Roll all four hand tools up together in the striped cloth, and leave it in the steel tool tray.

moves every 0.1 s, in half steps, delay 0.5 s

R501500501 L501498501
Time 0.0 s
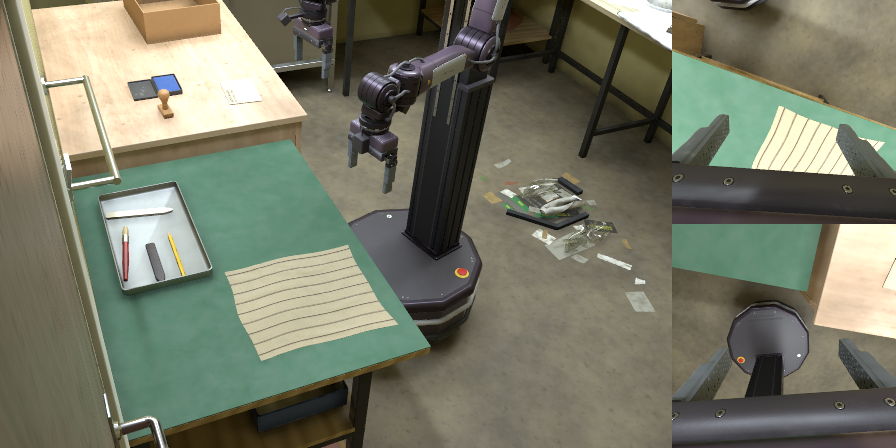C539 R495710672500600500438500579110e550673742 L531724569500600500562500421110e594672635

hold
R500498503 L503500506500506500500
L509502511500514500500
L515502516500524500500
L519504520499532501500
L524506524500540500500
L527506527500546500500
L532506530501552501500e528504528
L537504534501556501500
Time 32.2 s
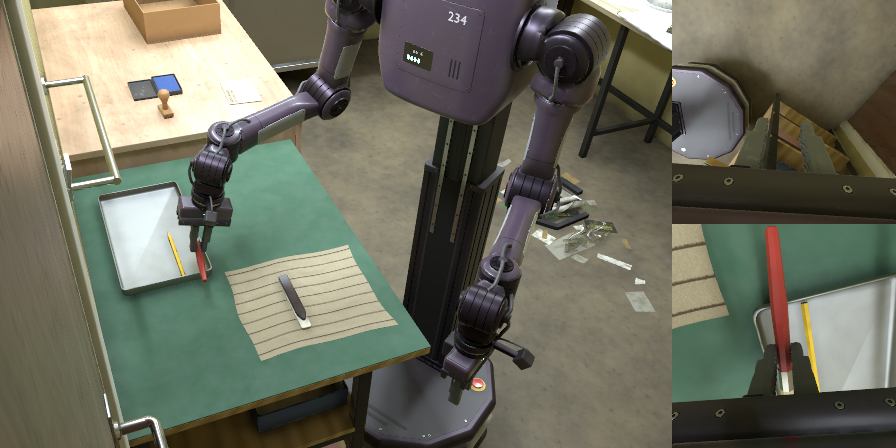C539 R443758538480598494407479471013e508693610 L570751442500600500440500420032e608696525

R615500467500494500500
R613502468500494497500
R606506470500496497500
R574528478500496500500
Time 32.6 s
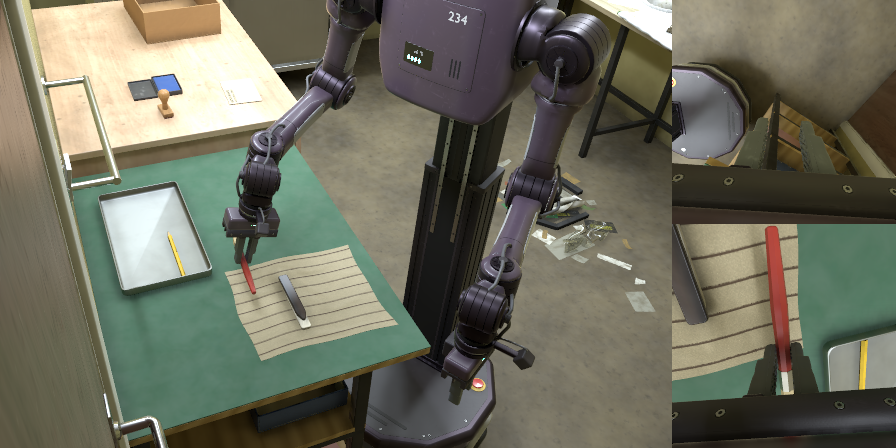C539 R468758530480598493408479467013e508691618 L570751442500600500440500420032e608696525

R536548490
R514548497
R504538501499500499510
R502520504499500499508
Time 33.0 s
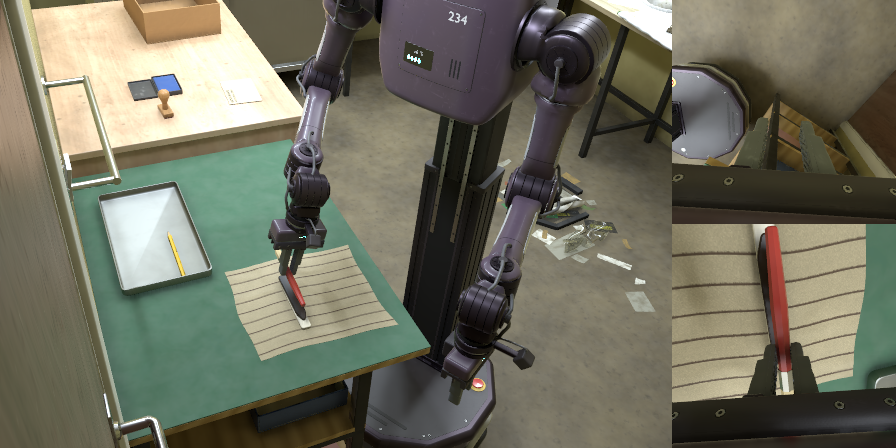C539 R493759523481598492409479464013e501690616 L570751442500600500440500420032e608696525

hold
hold
hold
hold
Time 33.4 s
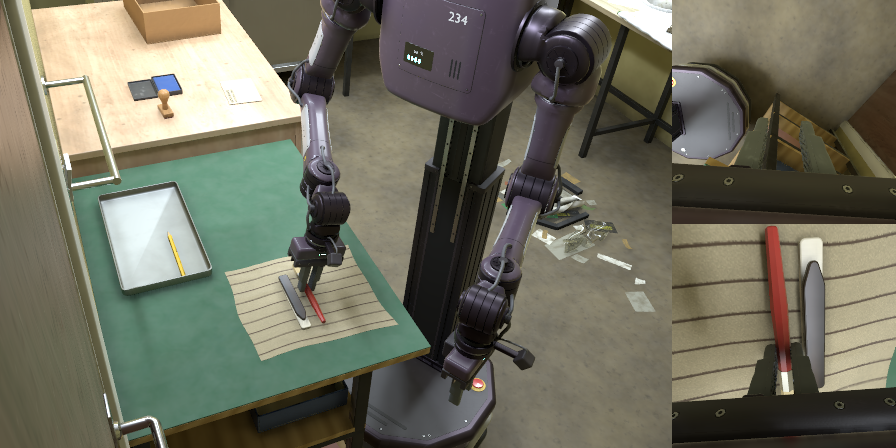C539 R498769522481598492410479463013e496690612 L570751442500600500440500420032e608696525

hold
hold
R499468501
R493440505
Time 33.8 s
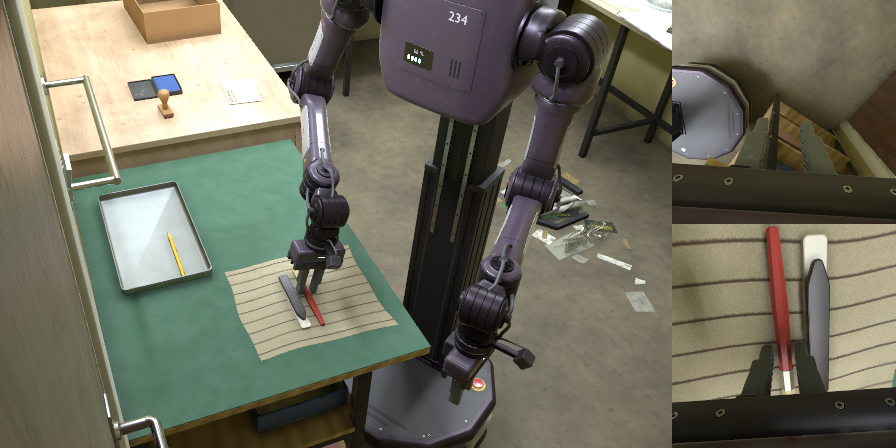C539 R498769522481598492410479463021e497690612 L570751442500600500440500420032e608696525

R468446511501500499500
R440468521501500496500
R416486529503500494500
R404496534504500493500
R400500536504500493500
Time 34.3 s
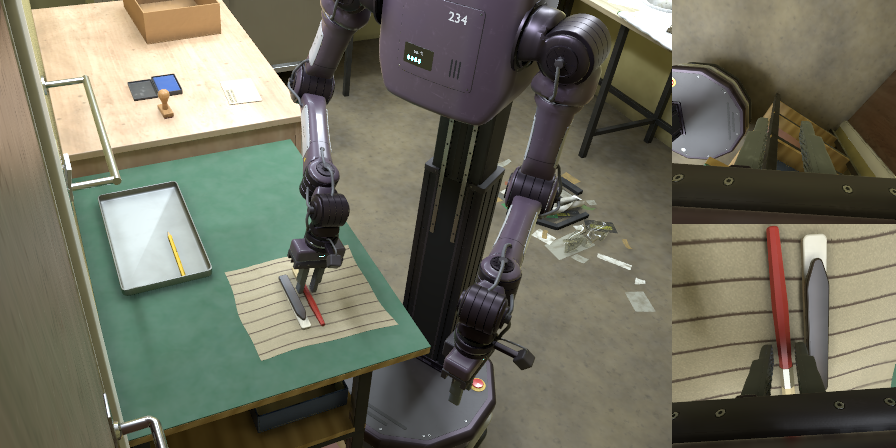C539 R498764522481598492410479463021e498690614 L570751442500600500440500420032e608696525

R400498536503500494500
R398498537503500494500
R398498537504500496500
R400498536505500494500
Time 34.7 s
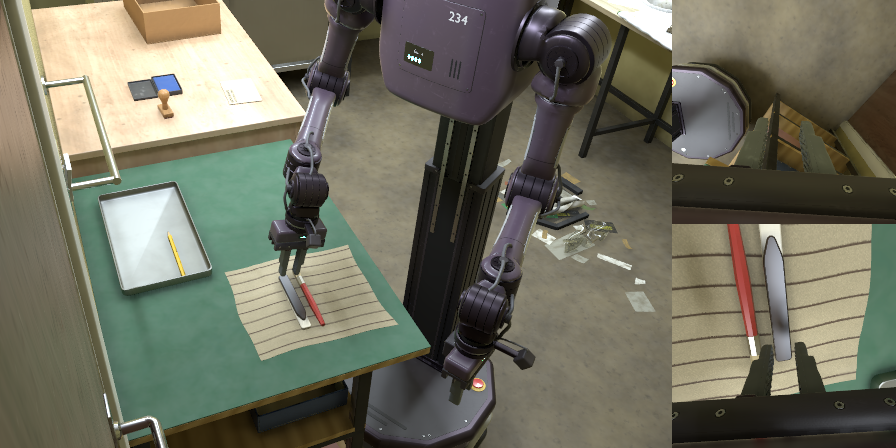C539 R483758527485599494409483462021e512692616 L570751443500600500440500420032e608696525

R401498534504502493500
R401498534503502494500
R401496534503500494500
R401496537503500494500
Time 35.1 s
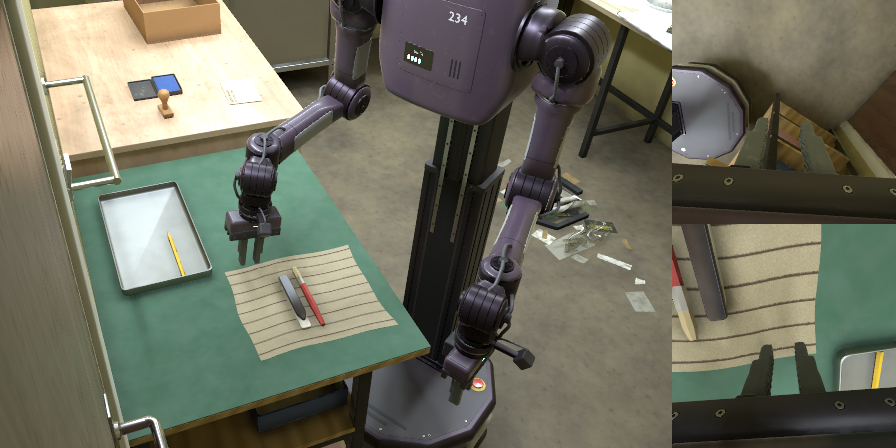C539 R460758535491599496408490462021e517695604 L570751442500600500440500420032e608696525

R408496532503500494500
R444496519
R485496508
hold
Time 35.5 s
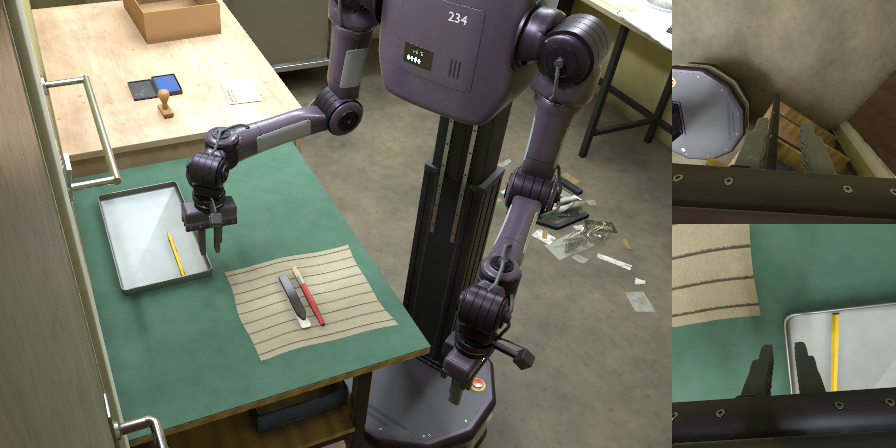C539 R440759541496600498408495462021e511696594 L570751442500600500440500420032e608696525

R504496501
hold
hold
R501524501
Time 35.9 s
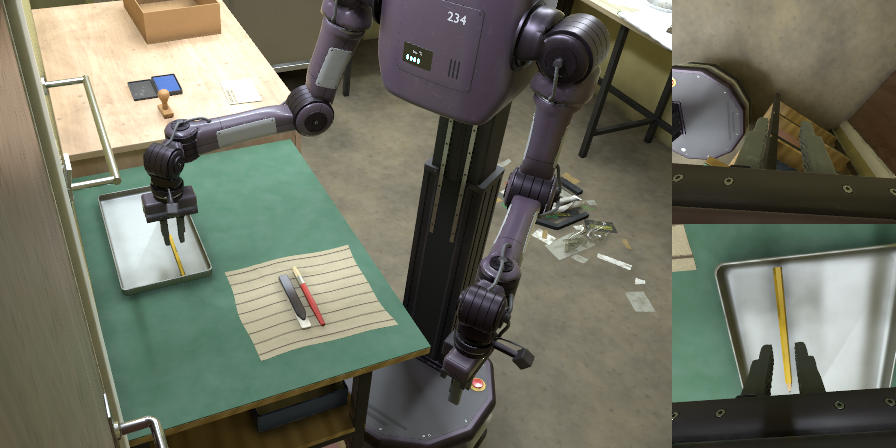C539 R422759547501600500408500461021e496693589 L569751443500600500440500420032e608696525

R503548503
R503550503
R501538501
R503520500
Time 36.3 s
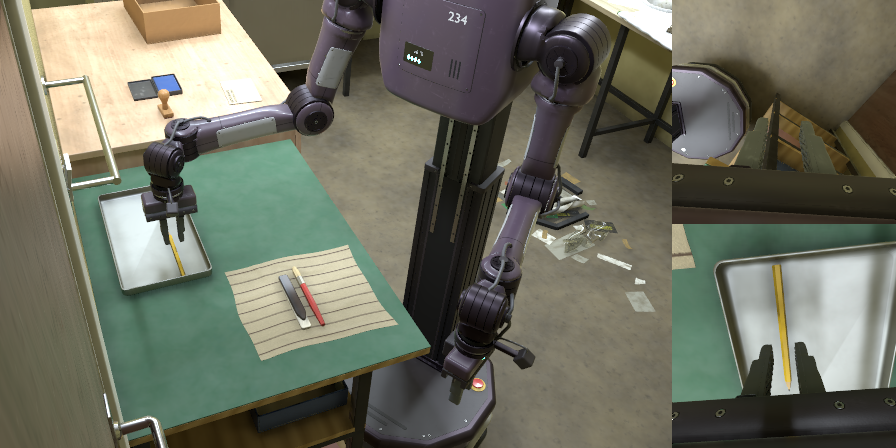C539 R422758547500600500408500462021e496693589 L570751443500600500440500420032e608696525

R503504500500500500500
hold
R503498500500500500479
hold
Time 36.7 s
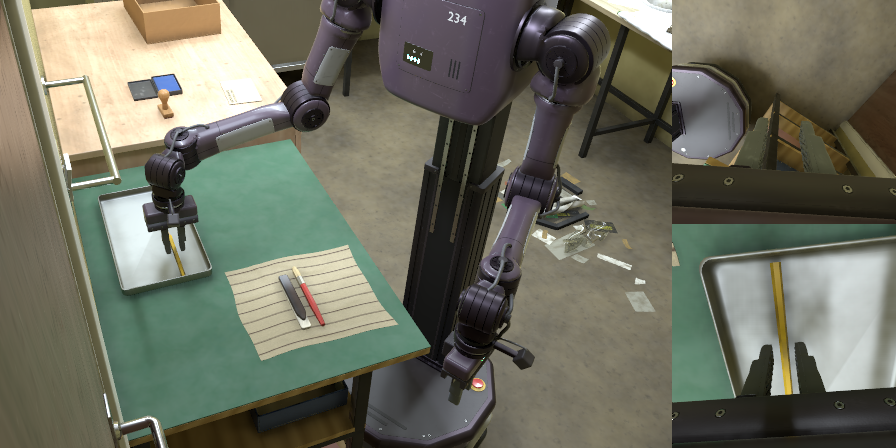C539 R422768548500600500408500462021e493692593 L570751443500600500440500420032e608696525

hold
R501498501
hold
hold
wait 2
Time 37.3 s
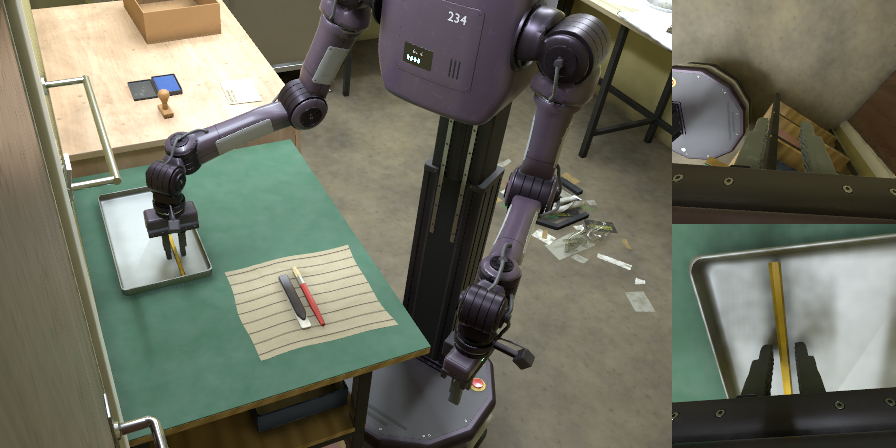C539 R422769547500600500408500462021e493692593 L570751443500600500440500420032e608696525

hold
hold
R503496497
hold
R503498500
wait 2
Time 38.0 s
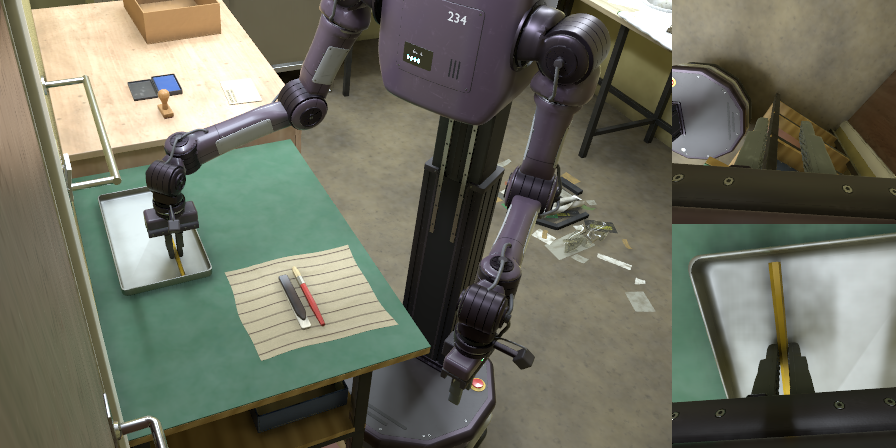C539 R422769548500600500408500462009e492692593 L570751443500600500440500420032e608696525

R504464498
R513436495
R538446486
R567468472
R587486461
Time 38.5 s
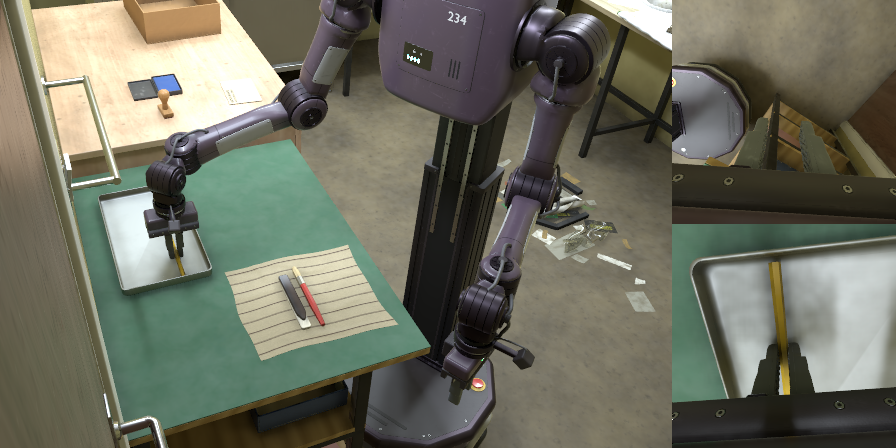C539 R422769547500600500408500462009e493692593 L570751443500600500440500420032e608696525

R597496456
R600500456
R600500456
R600498456
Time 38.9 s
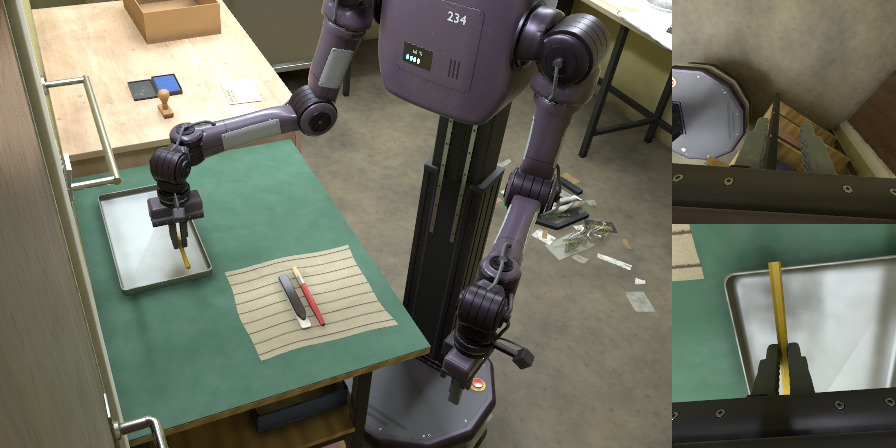C539 R430759544500600500408500462009e502694589 L570751443500600500440500420032e608696525

R600498456
R600500456
R597500456
R597500456
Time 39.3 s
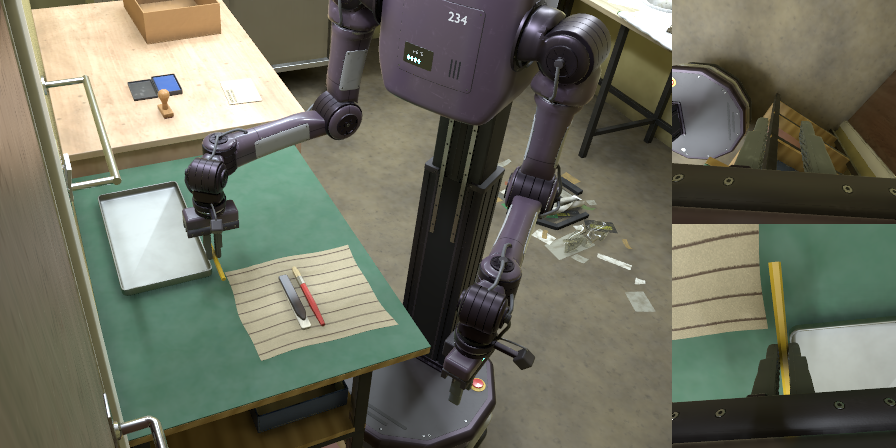C539 R452758533500600500408500462009e515696592 L570751442500600500440500420032e608696525

R594502459
R576516467
R553528478
R525532490
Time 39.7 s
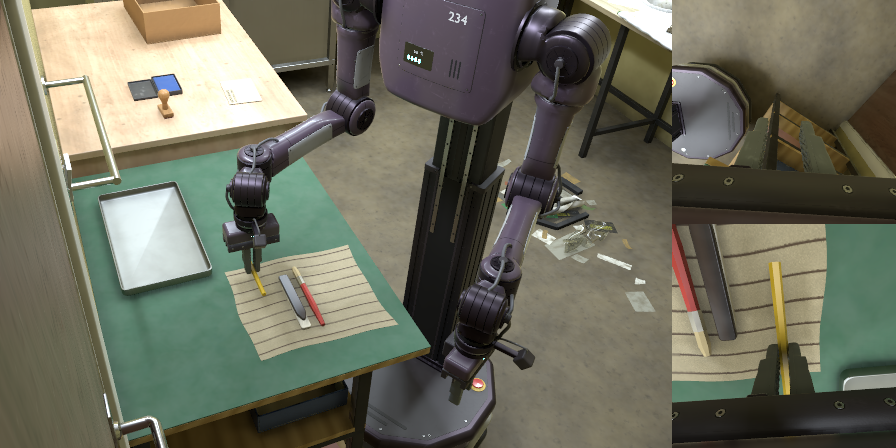C539 R474758523500600500408500462009e520696597 L570751442500600500440500420032e608696525

R507528498500500500510
R499516501500500500507
hold
hold
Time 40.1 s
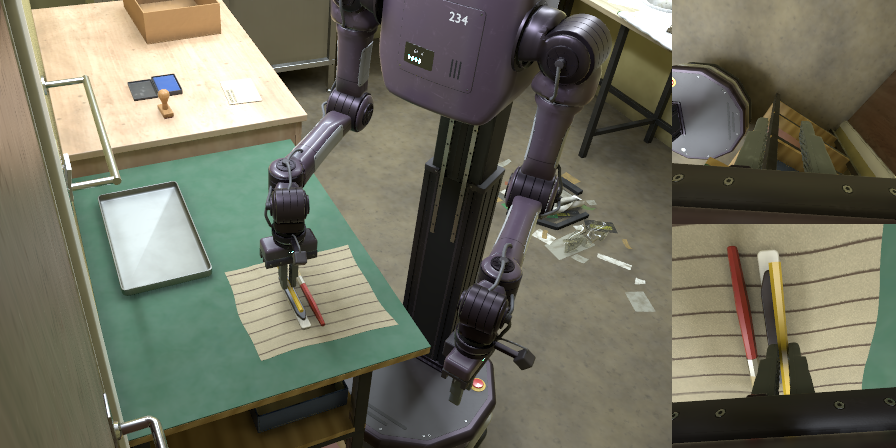C539 R491762516500600500408500462009e518696599 L570751442500600500440500420032e608696525

hold
R501500501
hold
hold
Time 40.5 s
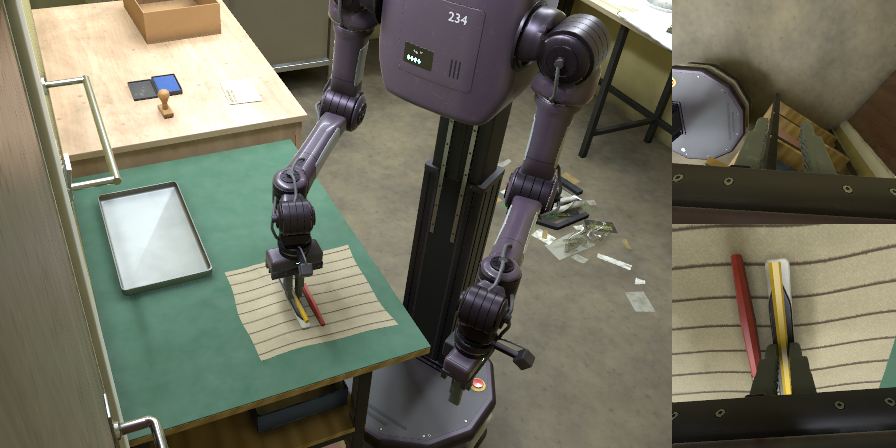C539 R491766515500600501408500462019e515696598 L570751442500600500440500420032e608696525

hold
hold
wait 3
R500498503
hold
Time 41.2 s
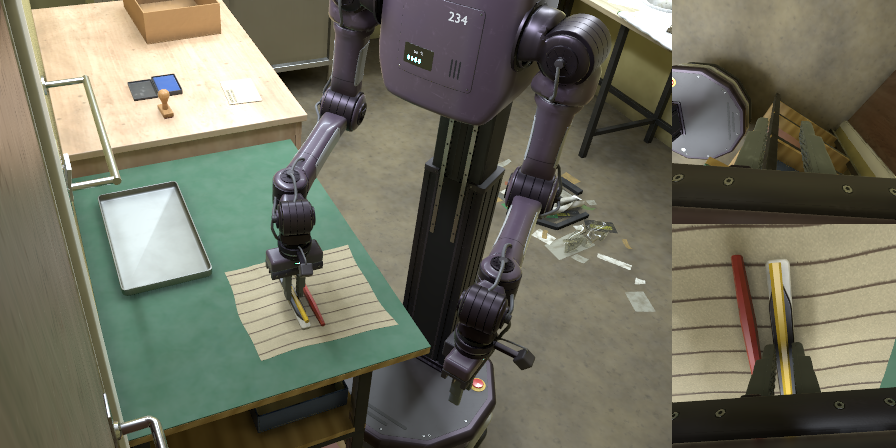C539 R491766515500600501408500462016e515696599 L570751442500600500440500420032e608696525

R500500503
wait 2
R498470493500498500500 L462506503
R498448479500492500506 L422512505
R490462445500478500500 L408514505
R485486413500464500511 L411514505500502500500
R484496399500458500500 L410516504
R484498396500458500514 L410514507
R484496399499458499500 L411512508
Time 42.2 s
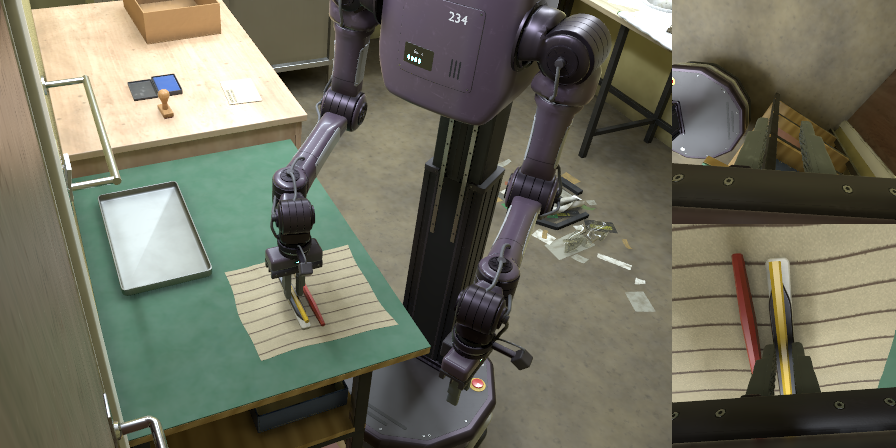C539 R491762514500600500408500460016e518696596 L564752443500600500440500420032e606696522

R487496407497462500500 L418512506
R492496444499478501500 L451506504
L486500503
hold
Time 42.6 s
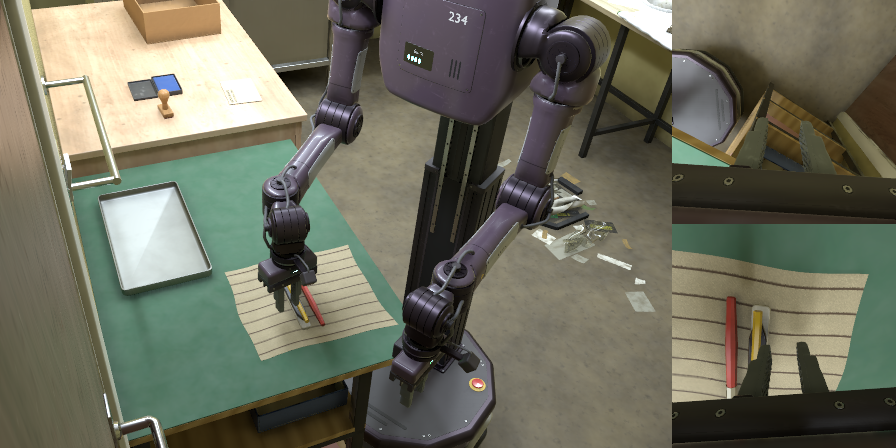C539 R488759494500600501422501437032e508694575 L543756443500600500439500421032e599695513

hold
L500498503
hold
R497500500
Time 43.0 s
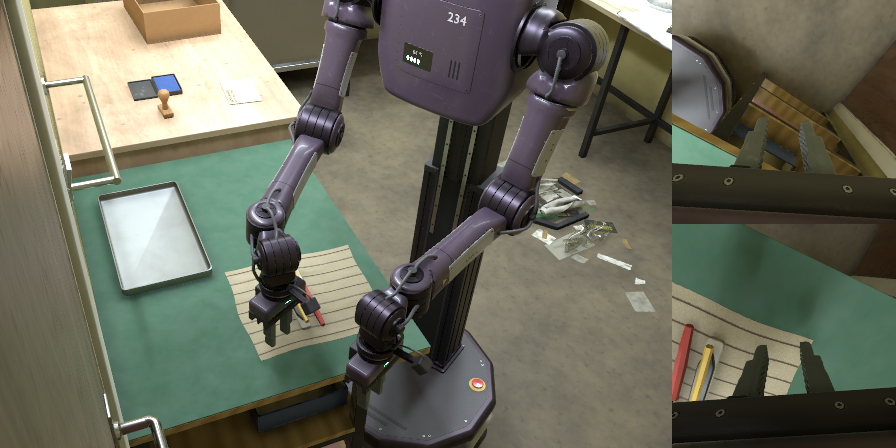C539 R485759478500600501438501421032e502688562 L529759444500600500439500421032e593693509

R499500501 L500500500
hold
L500498503
hold
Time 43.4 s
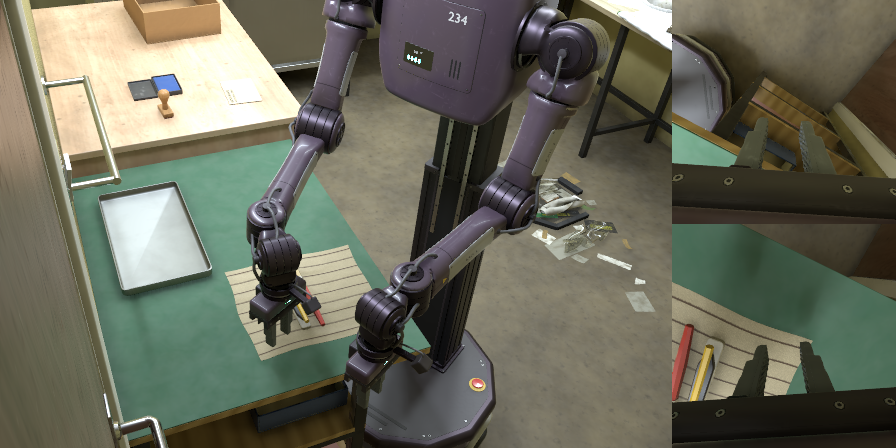C539 R486758478500600500438500421032e502688562 L529758444500600500439500421032e593693509

hold
B500500497
B499501486
B499503472
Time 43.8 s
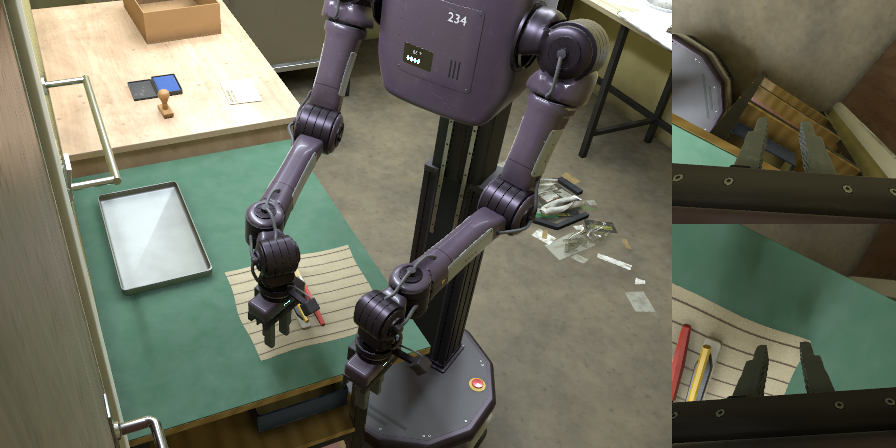C539 R485759478500600500438500421032e502688562 L529759444500600500439500421032e593693509

R500498503 B499504458
B498505447
B498506439
B498507433
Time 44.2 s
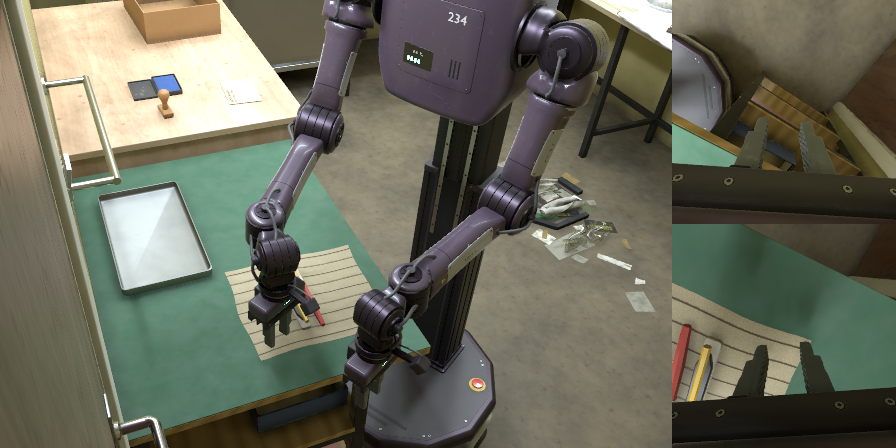C539 R485759478500600500438500422032e502688563 L529759444500600500439500421032e592693509

B498507430
B497506430
B498506434
B498506441
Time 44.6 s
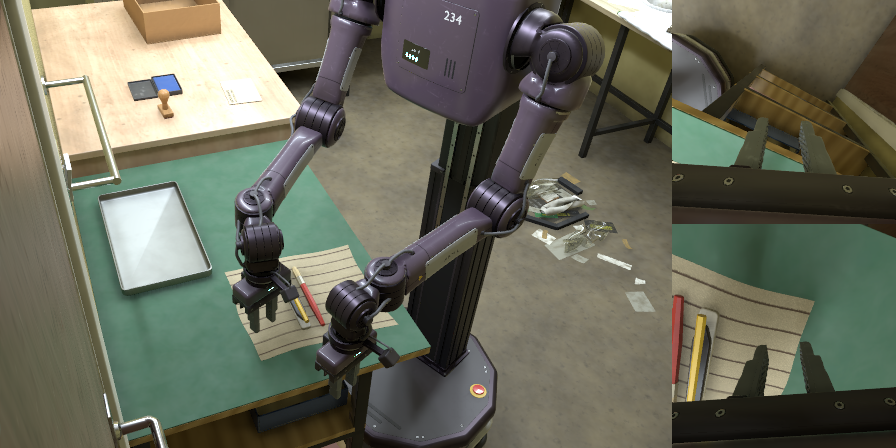C539 R474759492500600501427500432032e504688574 L512759452500600500428500431032e584693506

R501498501500498500500 B498505451
B499503463
B499502477
B500501491
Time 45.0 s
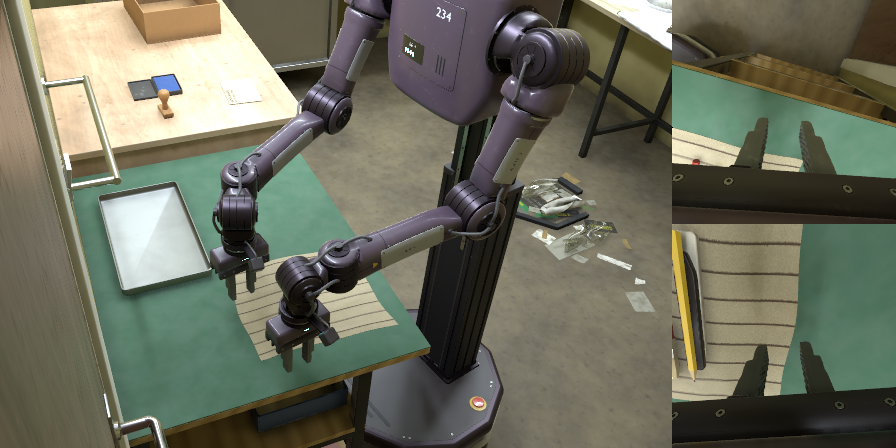C539 R462759514500600500414500449032e509688588 L491759467500600500415500448032e572693504

hold
hold
hold
hold
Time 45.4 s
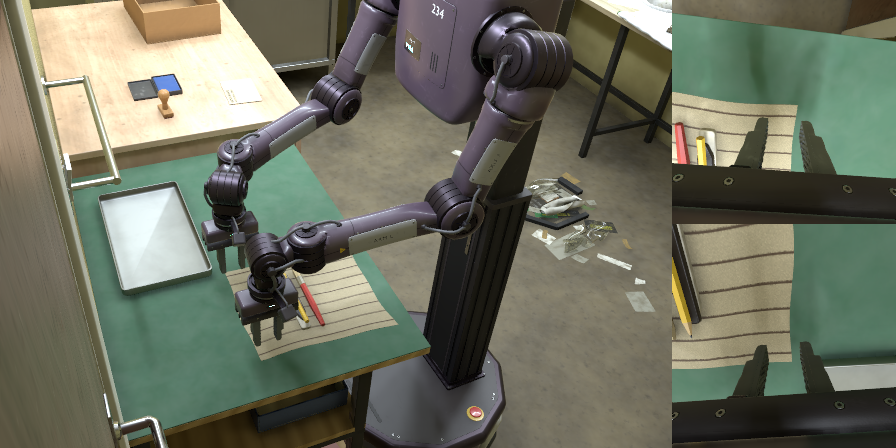C539 R457759529500600500408500460032e512688595 L479759479500600500408500460032e565693504

hold
R499530504 L496530502
R495558506 L490558502
R495556506 L493556502500502500500
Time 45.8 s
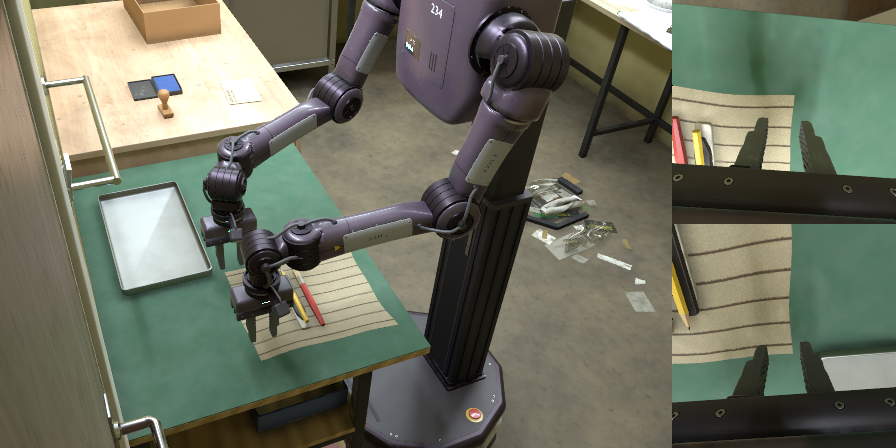C539 R456759530500600500408500461032e512688595 L478759479500600500408500461032e565693504

R497536503 L499536501
R501516501 L501516501
hold
R503502503
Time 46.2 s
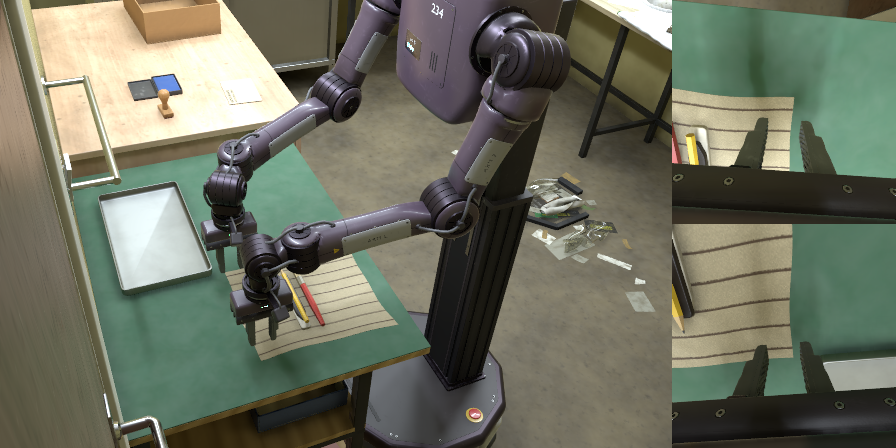C539 R456765531500600501408501461032e510687595 L477765479500600500408500461032e563692504

hold
R503502503500500500494 L504502501500500500494
R506502503 L506502503
R509504505500500500486 L507502504500500500486
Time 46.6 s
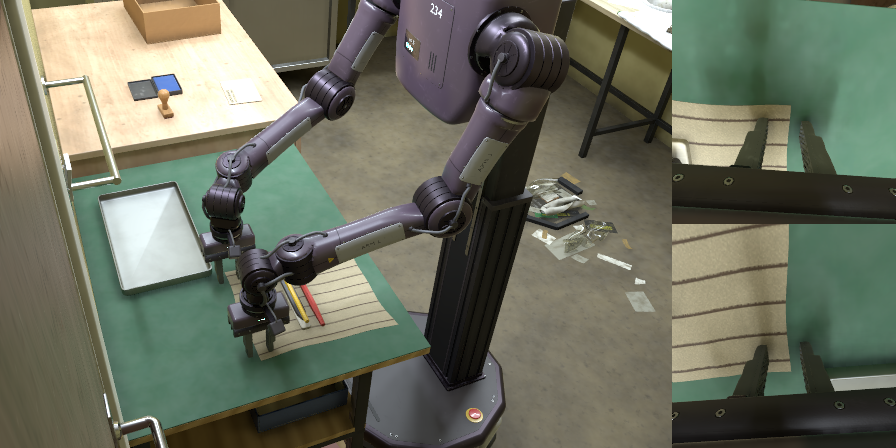C539 R455770531500600500408500461031e508686595 L476770479500600500408500462032e561691503

R512504505 L512502505
R513504507500500500478 L510502504500498500488
R512504505 L510502504
R507504504499500501495 L506502503500500500495
R509504505 L510502504
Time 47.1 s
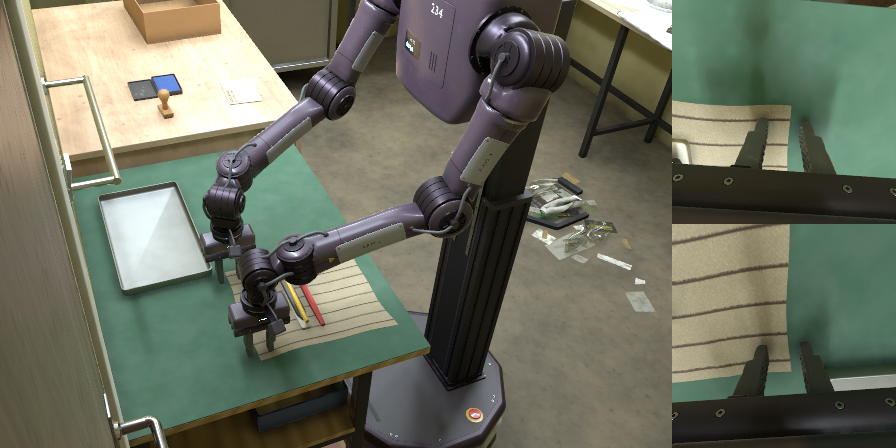C539 R455770531500600500408500461031e508686595 L477770480500600500408500462021e562692503

R509504505 L510502504
hold
R509504505
hold
